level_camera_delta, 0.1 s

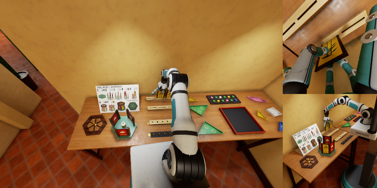R 219 856 753, 0 100 0, -6 0 100, 22, tips 0 -19 147, 112 -37 130, 11 15 147, -11 15 147, -111 -36 130. Base. Camera 1816, 0 76 64, 100 0 0

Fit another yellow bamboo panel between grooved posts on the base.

R500500500500500500496t500503500i500500500m498497500r502497500l499499499
